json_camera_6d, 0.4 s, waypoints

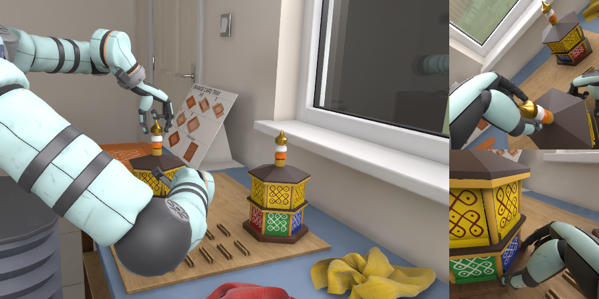R -112 153 936, -56 60 56, 58 -19 79, 34, tips 16 7 105, 14 70 105, 5 36 61. L -158 -49 923, -4 97 24, -86 9 -51, 23, tips 13 -15 105, 13 -64 106, 5 -37 62. Base. Camera 415, 3 -97 -25
{"right": {"position": [-0.112, 0.153, 0.936], "rotation": [-0.584, -0.775, 0.242, 0.584, -0.193, 0.789], "gripper": 0.034, "thumb": [0.016, 0.007, 0.105], "index": [0.014, 0.070, 0.105], "middle": [0.005, 0.036, 0.061]}, "left": {"position": [-0.158, -0.049, 0.923], "rotation": [0.515, 0.227, -0.826, -0.856, 0.095, -0.508], "gripper": 0.023, "thumb": [0.013, -0.015, 0.105], "index": [0.013, -0.064, 0.106], "middle": [0.005, -0.037, 0.062]}, "base": [0.000, 0.000, 0.000]}

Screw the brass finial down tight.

{"right": {"position": [-0.113, 0.158, 0.937], "rotation": [-0.585, -0.772, 0.248, 0.584, -0.188, 0.789], "gripper": 0.035, "thumb": [0.013, 0.008, 0.105], "index": [0.012, 0.071, 0.105], "middle": [0.005, 0.036, 0.061]}, "left": {"position": [-0.158, -0.050, 0.925], "rotation": [0.530, 0.227, -0.817, -0.847, 0.095, -0.524], "gripper": 0.017, "thumb": [0.013, -0.021, 0.105], "index": [0.013, -0.058, 0.106], "middle": [0.005, -0.036, 0.062]}, "base": [0.000, 0.000, 0.000]}
